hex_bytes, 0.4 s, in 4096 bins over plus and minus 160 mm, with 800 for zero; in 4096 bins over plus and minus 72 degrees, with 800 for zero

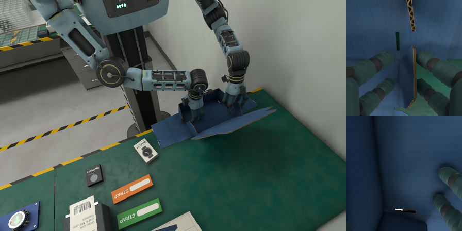R 61 636 507, -6 99 12, 42 14 -90, 75, tips 19 -46 131, 19 46 131, -19 43 131, -19 -45 131. L 259 603 506, 12 96 -25, 90 0 43, 23, tips 19 20 131, 19 -19 131, -19 -19 131, -19 19 131. Base. Camera 659, -4 79 61, 100 5 0

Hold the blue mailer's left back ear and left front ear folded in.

80080080080080080050E8007D78038008368028008368038007C08089777FE7D58039237FEC9D800800800800800800800800800800800800800800800
